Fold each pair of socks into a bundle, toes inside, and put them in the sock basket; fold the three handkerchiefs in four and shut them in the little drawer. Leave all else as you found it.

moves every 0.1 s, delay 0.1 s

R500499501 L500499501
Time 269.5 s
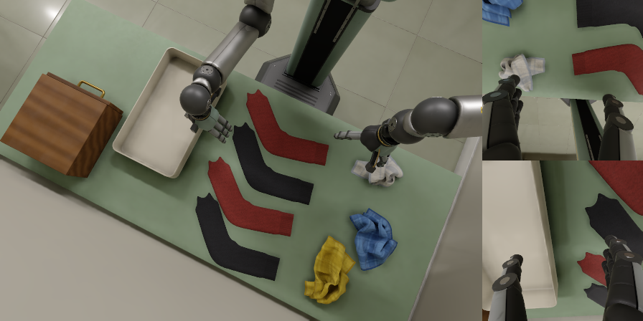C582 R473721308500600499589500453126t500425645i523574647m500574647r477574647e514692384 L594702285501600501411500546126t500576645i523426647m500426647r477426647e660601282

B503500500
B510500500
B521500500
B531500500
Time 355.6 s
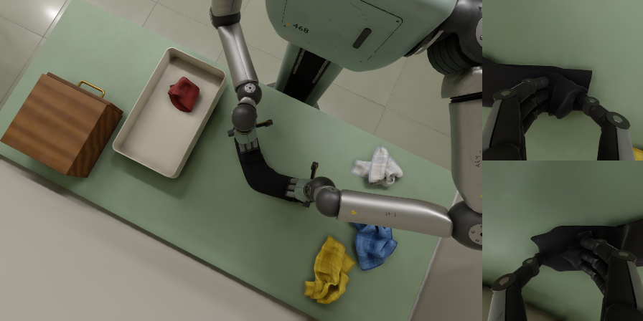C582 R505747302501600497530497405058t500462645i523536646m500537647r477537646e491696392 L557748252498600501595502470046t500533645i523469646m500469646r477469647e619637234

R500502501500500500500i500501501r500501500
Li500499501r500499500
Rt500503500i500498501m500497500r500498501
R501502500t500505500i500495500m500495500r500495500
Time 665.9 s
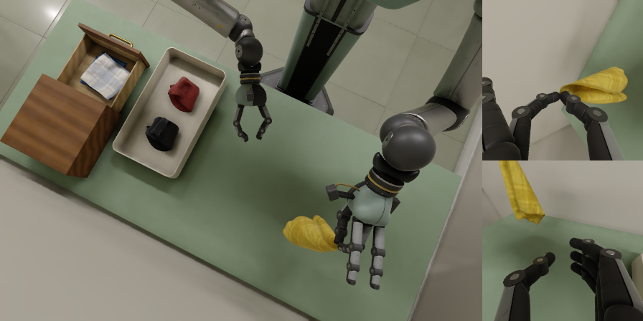C582 R510697293504537407400500496023t500479645i523520647m500520647r477520647e444642387 L554648225470560426496577564000t500504645i523398629m500488644r477396628e635665299

L488499511500488510500
L488500512501488510500
L487500512501488511500
L487500513500489511500
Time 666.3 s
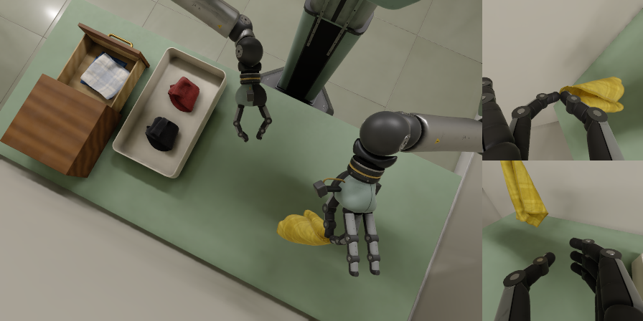C582 R510697293504537407400500496023t500479645i523520647m500520647r477520647e444642387 L549648229476556421473575561000t500504645i523398629m500488644r477396628e646646279

L487500513500488510500
R501499501 L487500512501488511500
L488500512501488511500
L489500512500488510500
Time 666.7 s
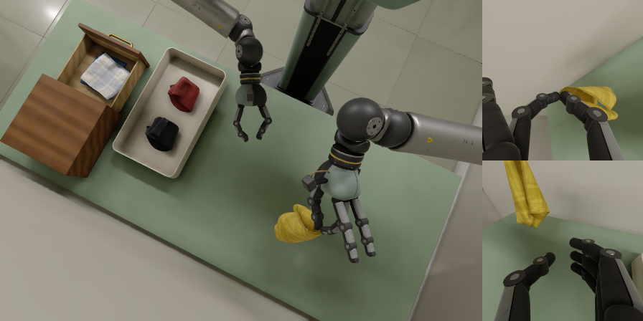C582 R510697293504537407400500496023t500479645i523520647m500520647r477520647e445642387 L544648233483553417451568554000t500504645i523398629m500488644r477396628e641632268

L488499511500488510500
L488499511500488510500
L489499511500488510500
L490499511500489509500
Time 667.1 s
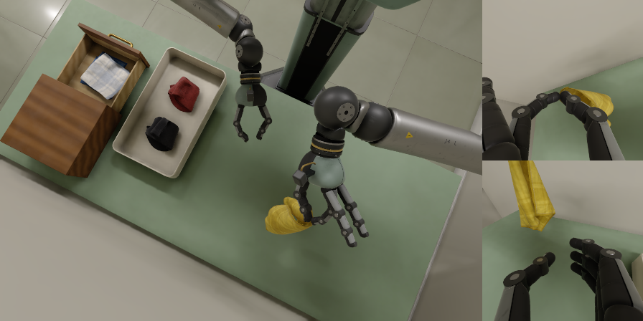C582 R510697293504537407400500496023t500479645i523520647m500520647r477520647e445642387 L539648238491550414432559542000t500504645i523398629m500488644r477396628e630627263

L490500510500489508500
L492500508501491507500
L494499506501494506500e487505502
L498499504500496503500e493505502
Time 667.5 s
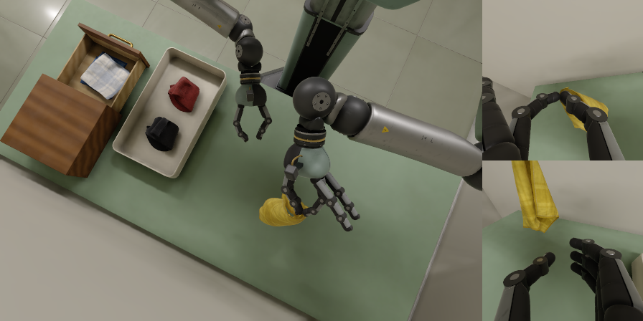C582 R510697293504537407400500496023t500479645i523520647m500520647r477520647e445642387 L534648241498550413419550530000t500504645i523398629m500488644r477396628e619625261

hold
hold
hold
hold
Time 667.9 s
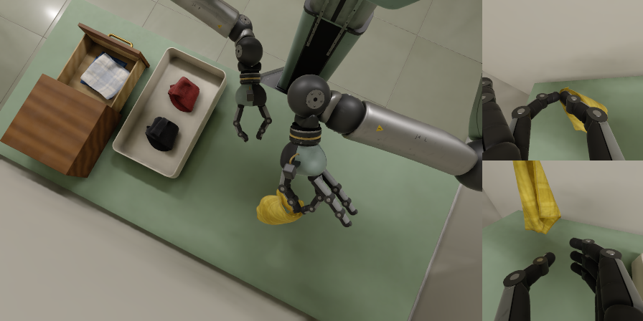C582 R510697293504537407400500496023t500479645i523520647m500520647r477520647e445642387 L533648242500550413416548527000t500504645i523398629m500488644r477396628e617626262

hold
L502500500
hold
hold
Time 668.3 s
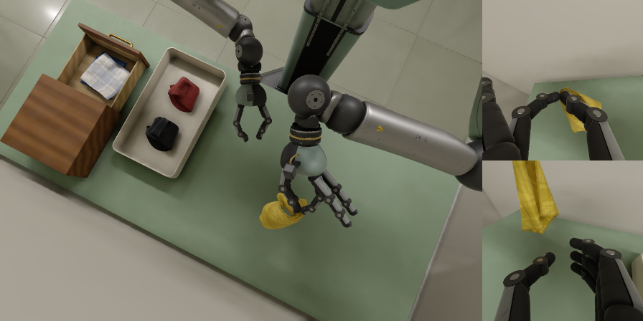C582 R510697293504537407400500496023t500479645i523520647m500520647r477520647e445642387 L534648242500550413416548527000t500504645i523398629m500488644r477396628e617626262

L501499500
hold
hold
hold
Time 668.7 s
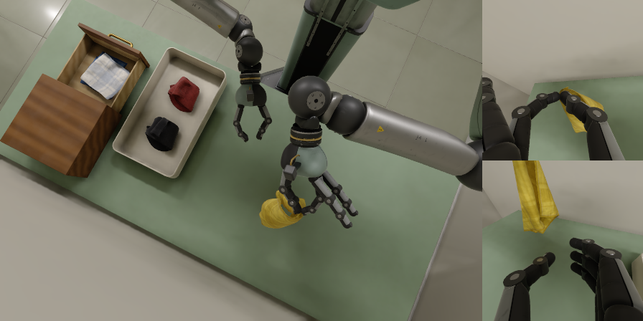C582 R510697293504537407400500496023t500479645i523520647m500520647r477520647e445642387 L534648242500550413416548527000t500504645i523398629m500488644r477396628e618626262

hold
hold
hold
hold
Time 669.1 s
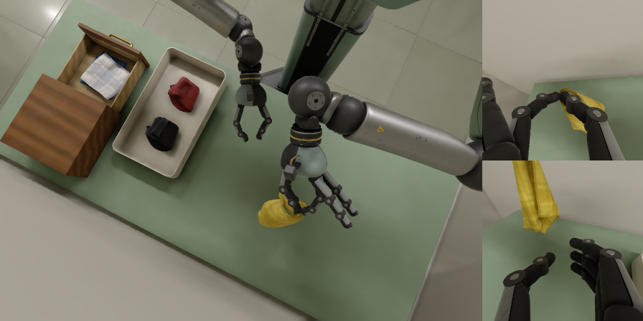C582 R510697293504537407400500496023t500479645i523520647m500520647r477520647e445642387 L534648242500550413416548527000t500504645i523398629m500488644r477396628e618626262

hold
hold
hold
hold
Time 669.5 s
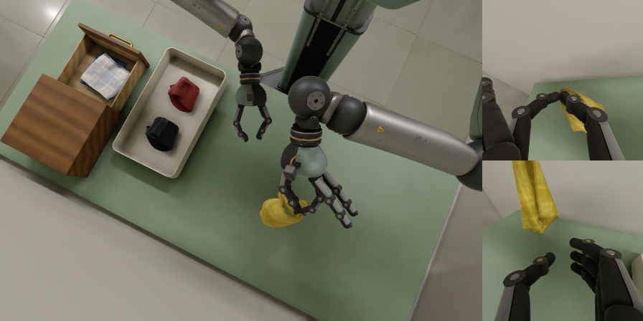C582 R510697293504537407400500496023t500479645i523520647m500520647r477520647e445642387 L534648242500550413416548527000t500504645i523398629m500488644r477396628e618626262

hold
hold
hold
hold
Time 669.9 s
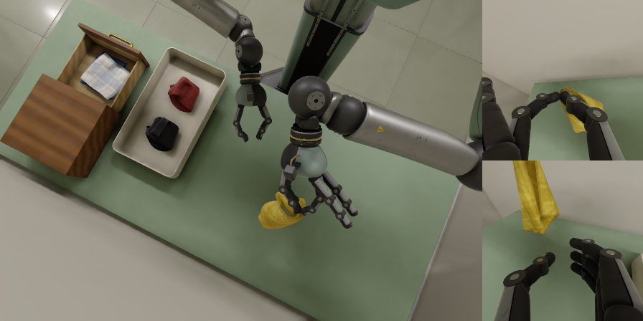C582 R510697293504537407400500496023t500479645i523520647m500520647r477520647e445642387 L534648242500550413416548527000t500504645i523398629m500488644r477396628e618626262

hold
hold
hold
hold
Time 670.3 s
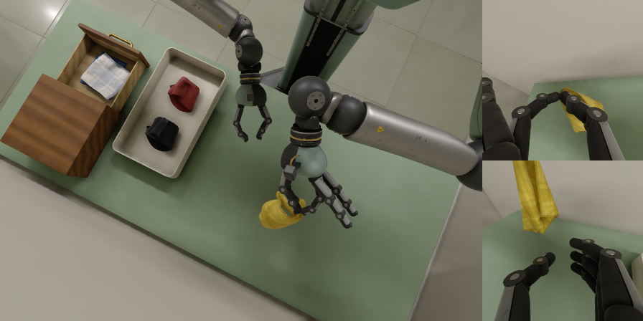C582 R510697293504537407400500496023t500479645i523520647m500520647r477520647e445642387 L534648242500550413416548527000t500504645i523398629m500488644r477396628e618626262

hold
hold
hold
hold
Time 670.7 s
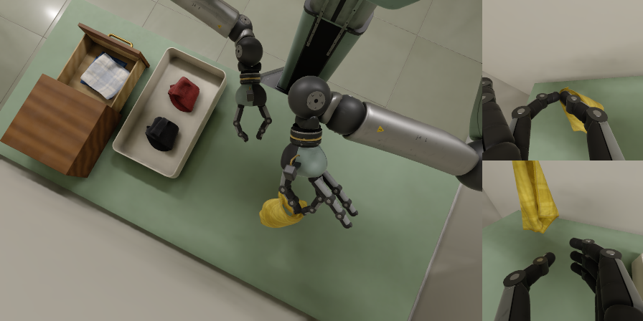C582 R510697293504537407400500496023t500479645i523520647m500520647r477520647e445642387 L534648242500550413416548527000t500504645i523398629m500488644r477396628e618626262

hold
hold
hold
hold
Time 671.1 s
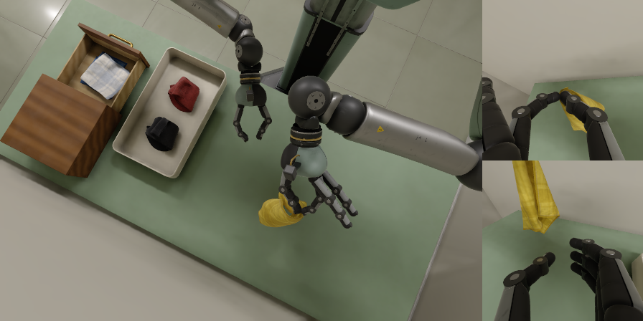C582 R510697293504537407400500496023t500479645i523520647m500520647r477520647e445642387 L534648242500550413416548527000t500504645i523398629m500488644r477396628e618626262

hold
hold
hold
hold
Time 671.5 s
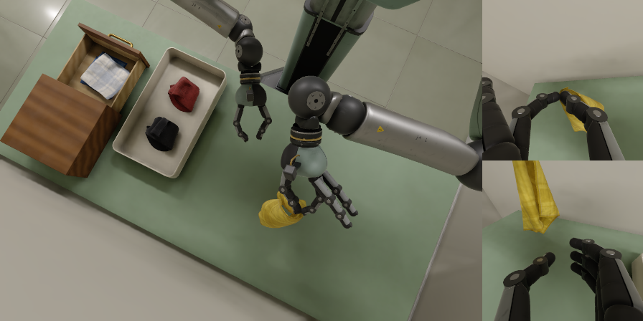C582 R510697293504537407400500496023t500479645i523520647m500520647r477520647e445642387 L534648242500550413416548527000t500504645i523398629m500488644r477396628e618626262

hold
hold
hold
hold
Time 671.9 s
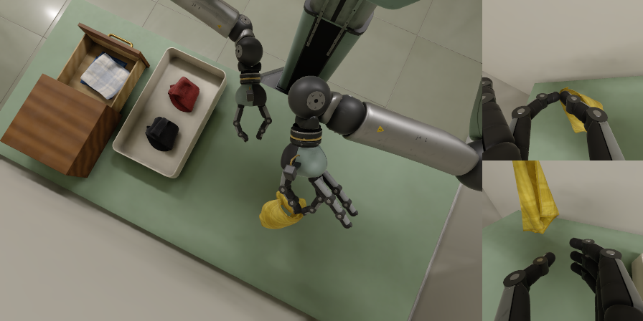C582 R510697293504537407400500496023t500479645i523520647m500520647r477520647e445642387 L534648242500550413416548527000t500504645i523398629m500488644r477396628e618626262

hold
hold
hold
hold
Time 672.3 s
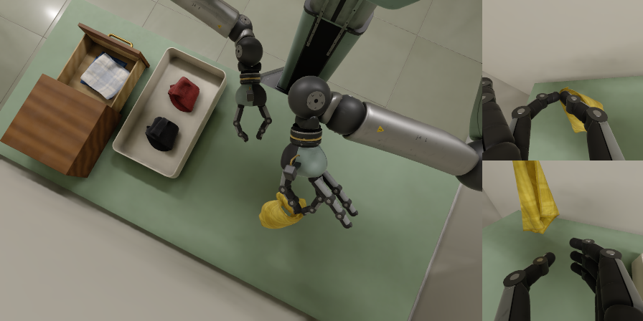C582 R510697293504537407400500496023t500479645i523520647m500520647r477520647e445642387 L534648242500550413416548527000t500504645i523398629m500488644r477396628e618626262

hold
hold
hold
hold
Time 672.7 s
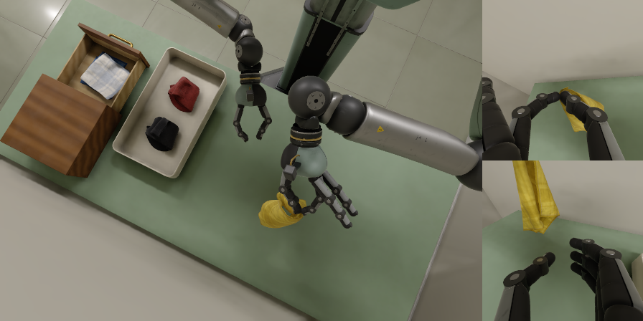C582 R510697293504537407400500496023t500479645i523520647m500520647r477520647e445642387 L534648242500550413416548527000t500504645i523398629m500488644r477396628e618626262

hold
hold
hold
hold
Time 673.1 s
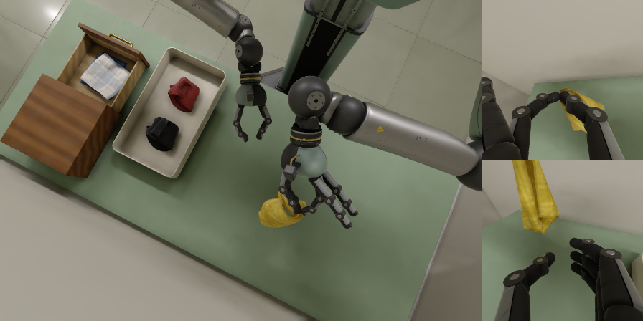C582 R510697293504537407400500496023t500479645i523520647m500520647r477520647e445642387 L534648242500550413416548527000t500504645i523398629m500488644r477396628e618626262

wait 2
Rt500487500i500511500m500510500r500511500
Ri500516503r500514502
Ri500517502m500510499r500514501
Rt500494500i500517501m500506499r500514500
Ri500517500m500504500r500512499
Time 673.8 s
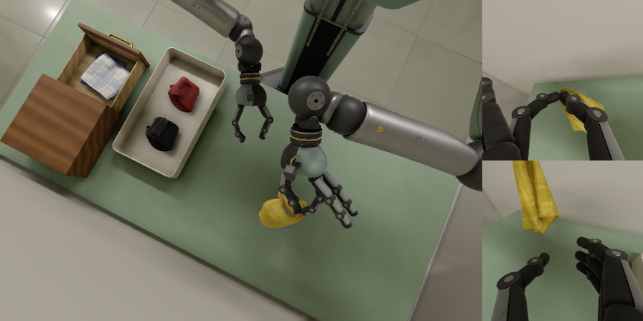C582 R510697293504537407400500496043t500468645i523534649m500529647r477532648e445642387 L534648242500550413416548527000t500504645i523398629m500488644r477396628e618626262

Ri500517499r500512499
Ri500517498r500510499
Ri500517497
Ri500517496
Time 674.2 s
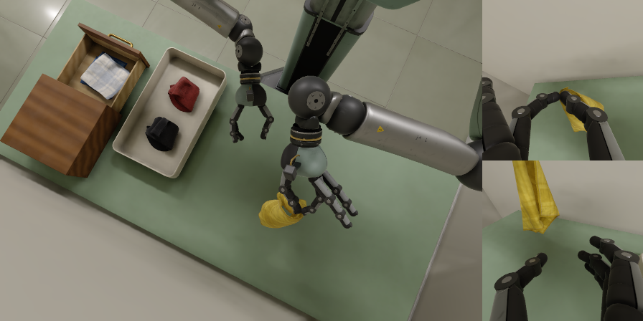C582 R510697293504537407400500496049t500466645i523554649m500532647r477546647e445642387 L534648242500550413416548527000t500504645i523398629m500488644r477396628e618626262

Ri500517495
Ri500517494
Ri500514495
Ri500510496
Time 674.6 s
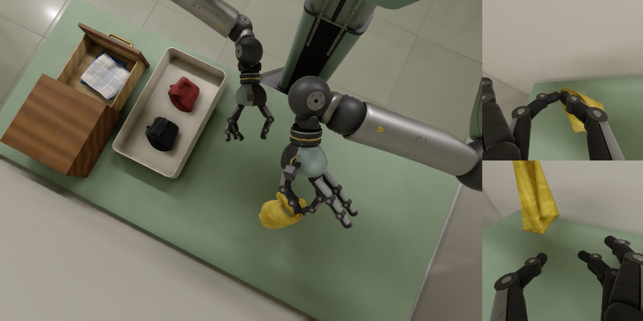C582 R510697293504537407400500496049t500466645i523574643m500533647r477549647e445642387 L534648242500550413416548527000t500504645i523398629m500488644r477396628e618626262

Ri500508497
Ri500506498
R502499500i500506498
Ri500506497
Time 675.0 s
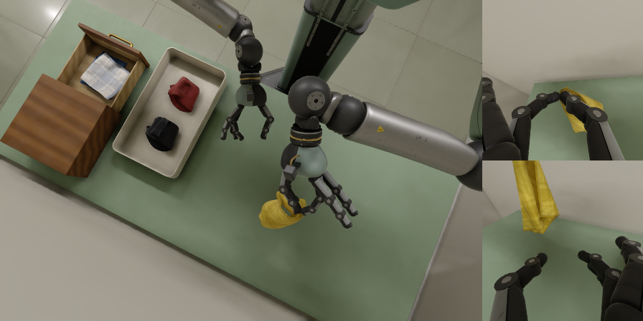C582 R510697293504537407400500496049t500466645i523586639m500533647r477549647e445642387 L534648242500550413416548527000t500504645i523398629m500488644r477396628e618626262

Ri500506497
Ri500506497
Ri500505497
Ri500505497
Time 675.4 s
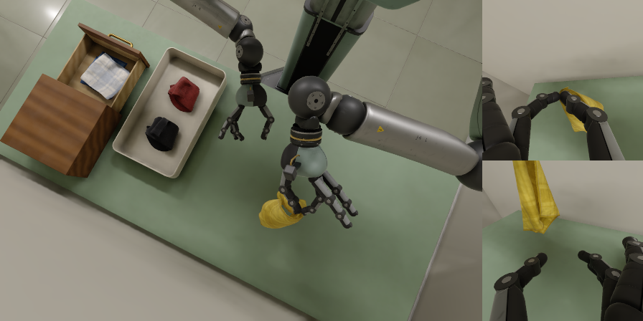C582 R511697293504537407400500496049t500466645i523594635m500533647r477549647e445642386 L534648242500550413416548527000t500504645i523398629m500488644r477396628e618626262

R502500499499500503500
R503500496497500507500
R505500493496499510500
R506501490495499513500i500501499
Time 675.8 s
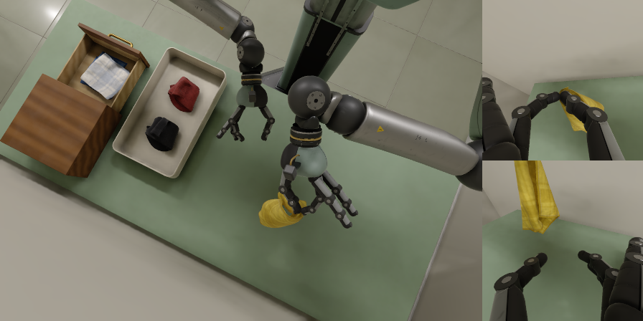C582 R511698292502536407400495496049t500466645i523599632m500533647r477549647e446644385 L534648242500550413416548527000t500504645i523398629m500488644r477396628e618626262

R506501489494499515500
R507502488494498516500
R507501488494498516500i500499500
R507501488493499516500e517516497
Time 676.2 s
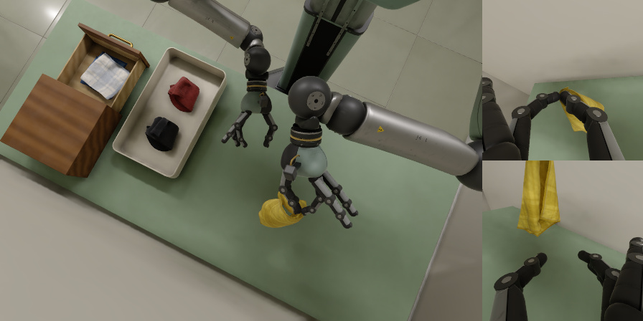C582 R513698287497528404404473495050t500465645i523600631m500533647r477549647e452650381 L534648242500550413416548527000t500504645i523398629m500488644r477396628e618626262

R507501488493499516500e518518503
R507501489494498516500e517516504
R507501489494498515500i500501500e516514502
R506502488494498515500e516513500
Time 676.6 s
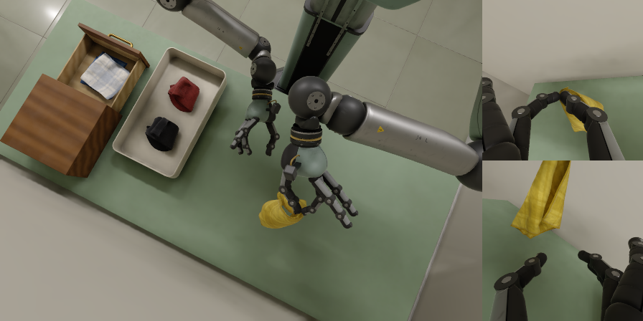C582 R516699281494517402414450496050t500465645i523598632m500533647r477549647e460657381 L534649242500550413416548527000t500504645i523398629m500488644r477396628e618626262

R506502488494498516500
R506501488493498516500
R506501488493499516500i500500499e515508493
R506502488494499516500i500501499e516509498
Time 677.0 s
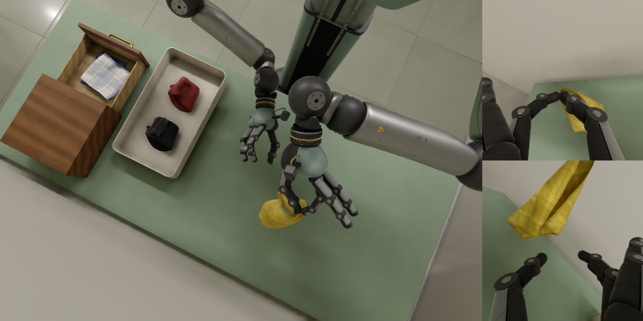C582 R518699276494506400428430500050t500465645i523600632m500533647r477549647e467662379 L534648242500550413416548527000t500504645i523398629m500488644r477396628e618626262

R506502489494498516500i500500499
R505501489494498515500
R506501488494499515500i500499501
R506501487494499516500
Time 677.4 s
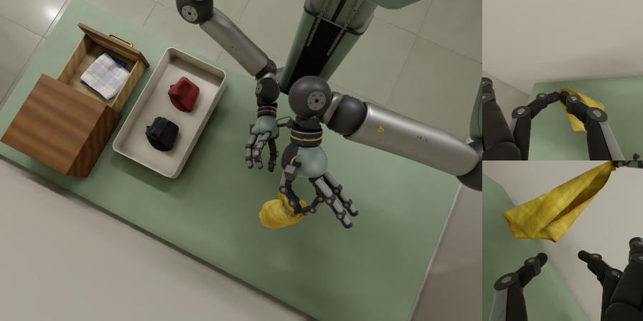C582 R520700270496496400447415506049t500466645i523599632m500533647r477549647e473665377 L534648242500550413416548527000t500504645i523398629m500488644r477396628e618626262

R506501488494498516500
R505501488494498516500
R505501488493498516500
R506500488493498516500e514504493
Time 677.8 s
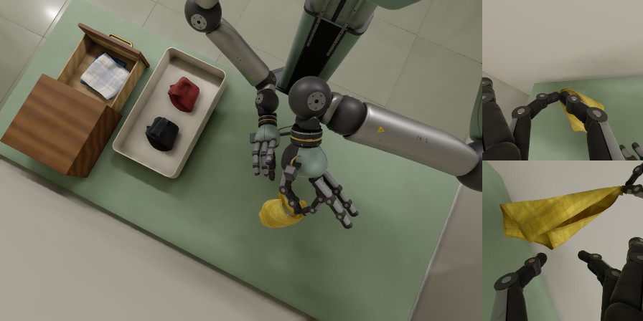C582 R523701264500486401469406513050t500465645i523599632m500533647r477549647e478666371 L534649242500550413416548527000t500504645i523398629m500488644r477396628e618626262

R505501489494499515500e514505498
R504502491495499513500e512504498
R504500493496499510500e509502496
R503500495497499508500
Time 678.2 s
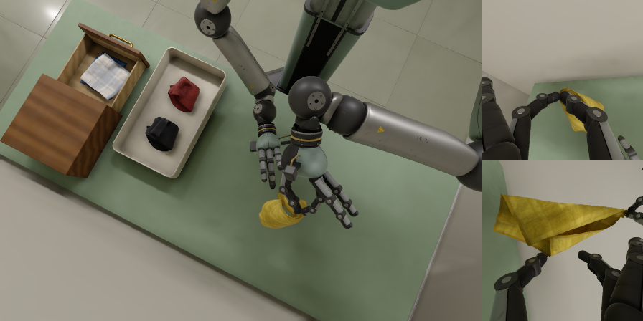C582 R525702259506477403491403522050t500465645i523599632m500533647r477549647e485668369 L534649242500550413416548527000t500504645i523398629m500488644r477396628e618626262

hold
R500499500
hold
hold
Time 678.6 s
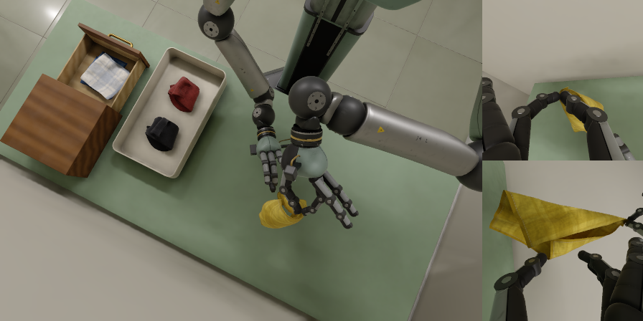C582 R526702257509475404498403525050t500465645i523599632m500533647r477549647e486669368 L534648242500550413416548527000t500504645i523398629m500488644r477396628e618626262

hold
hold
R500500501
hold
R500499501
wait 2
R500499499
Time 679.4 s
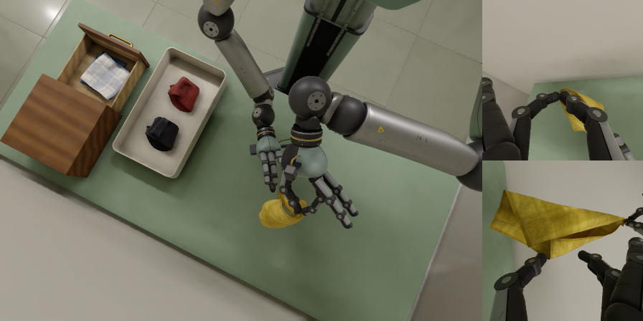C582 R526702257509475403498403524050t500465645i523599632m500533647r477549647e486669368 L534648242500550413416548527000t500504645i523398629m500488644r477396628e618626262

R500499496
R501499493
R501499491
R501498490
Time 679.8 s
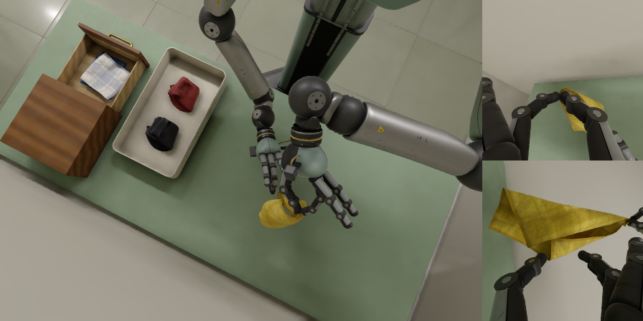C582 R526702255509475403498403524050t500465645i523599632m500533647r477549647e487669367 L534648242500550413416548527000t500504645i523398629m500488644r477396628e618626262

R500499489
R501499489
R501498489
R501498489
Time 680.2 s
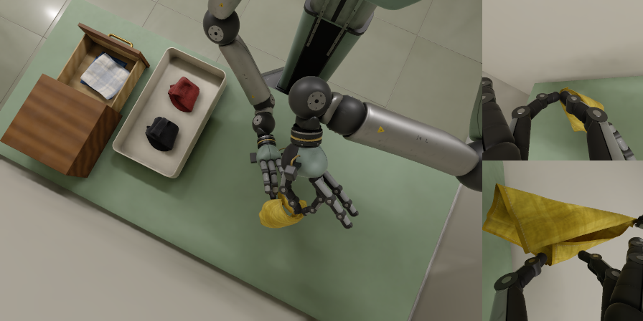C582 R526702250509475404498403525050t500465645i523599632m500533647r477549647e490668364 L534649242500550413416548527000t500504645i523398629m500488644r477396628e618626262

R501498489
R501496490
R501495492
R501494496
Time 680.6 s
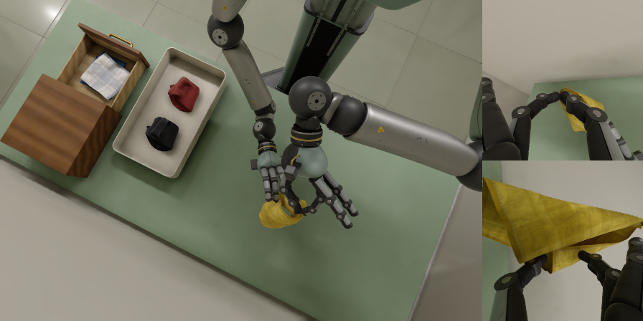C582 R526701245509475404497403525050t500465645i523599632m500533647r477549647e493668361 L534649242500550413416548527000t500504645i523398629m500488644r477396628e618626262

R500494499 L500499502
R500496501
hold
hold
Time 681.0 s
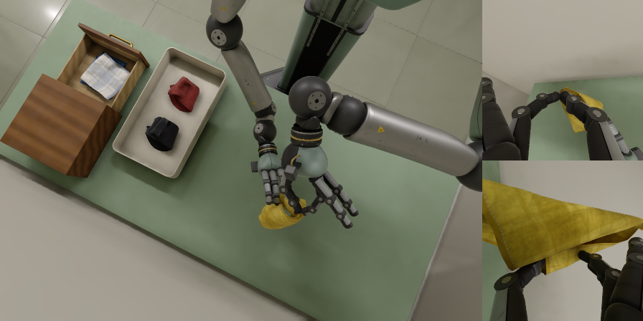C582 R526699243509475403498403524050t500465645i523599632m500533647r477549647e492667360 L534648242500550413416548527000t500504645i523398629m500488644r477396628e618626262

hold
hold
hold
hold
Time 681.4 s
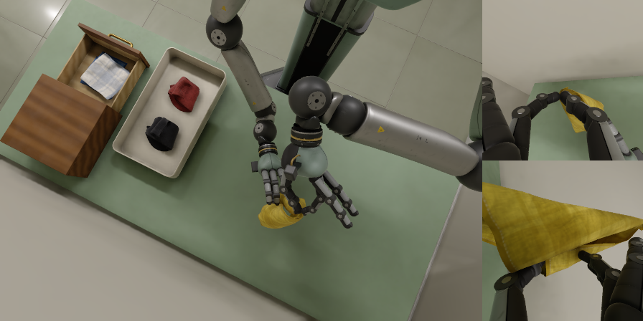C582 R527699243509475403498403524050t500465645i523599632m500533647r477549647e492667360 L534648242500550413416548527000t500504645i523398629m500488644r477396628e618626262

hold
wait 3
Rt500512500
Rt500515501
Rt500515501
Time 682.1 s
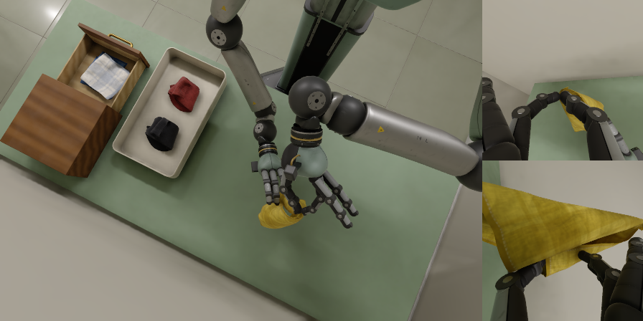C582 R527699243509475403498403524045t500470645i523599632m500533647r477549647e492667360 L534648242500550413416548527000t500504645i523398629m500488644r477396628e618626262

Rt500516500
hold
hold
Rt500504499
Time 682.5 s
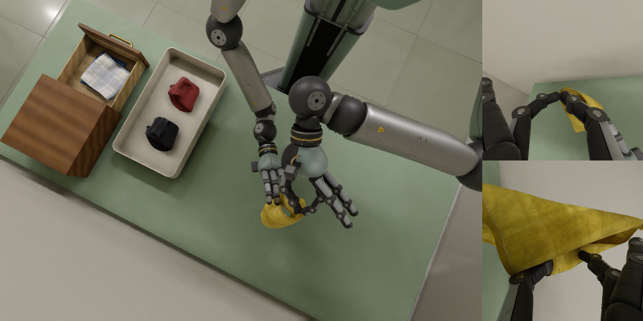C582 R527699243509475403498403524029t500486646i523599632m500533647r477549647e492667360 L534648242500550413416548527000t500504645i523398629m500488644r477396628e618626262

hold
hold
Rt500515492m500490501
Rm500485497
Rm500484496
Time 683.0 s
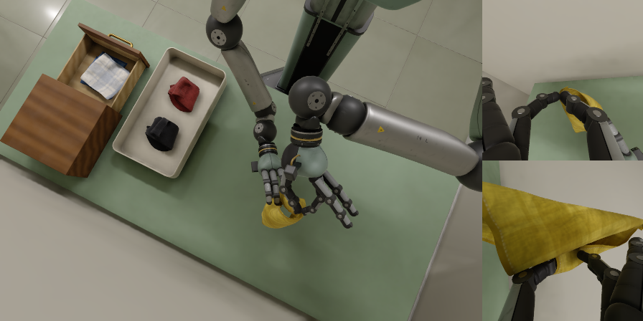C582 R527699243509475403498403524016t500495642i523599632m500528647r477549647e492667360 L534648242500550413416548527000t500504645i523398629m500488644r477396628e618626262

Rm500485496
Rm500486495
Rm500486495
Rm500486495
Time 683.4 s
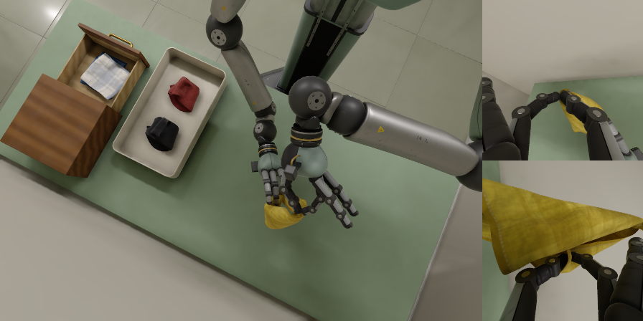C582 R527699243509475403498403524000t500501639i523599632m500517645r477549647e492667360 L534648242500550413416548527000t500504645i523398629m500488644r477396628e618626262

hold
Rm500486495
Rt500504498m500486494
Rm500485494
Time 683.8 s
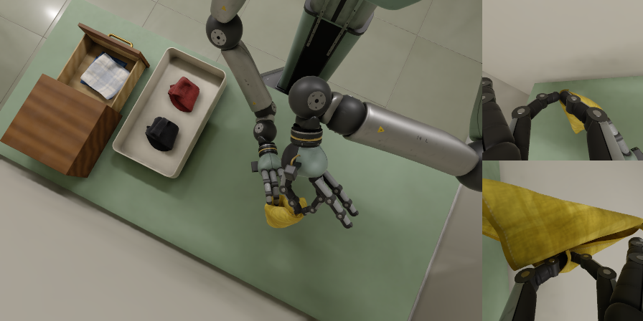C582 R527699243509475403498403524000t500500639i523599632m500516645r477549647e492667360 L534648242500550413416548527000t500504645i523398629m500488644r477396628e618626262

hold
hold
hold
hold
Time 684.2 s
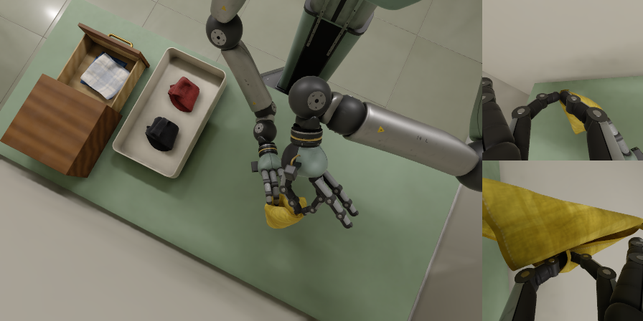C582 R527699243509475403498403524000t500500639i523599632m500516645r477549647e492667360 L534648242500550413416548527000t500504645i523398629m500488644r477396628e618626262

hold
hold
hold
hold
hold
